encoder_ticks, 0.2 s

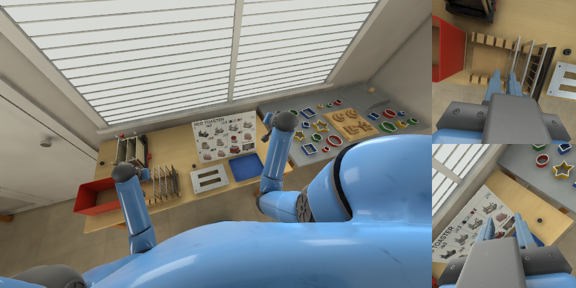R joints 26 9 132 0 -97 16, 510 -422 371, 62 -29 -73, -59 -78 -19, 40. L joints 6 -3 120 1 -102 -5, 456 251 196, 27 1 -96, 1 -100 -1, 16. Torso joints 800. Base. Camera 98 -20 914, 54 -15 -83, -27 -96 0
2339,2151,3544,2049,940,2226,40,2118,2015,3411,2061,892,1990,16,800,0,0,2048

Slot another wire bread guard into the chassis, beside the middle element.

2339,2151,3544,2049,941,2227,40,2085,1969,3440,2055,908,2021,16,800,0,0,2048
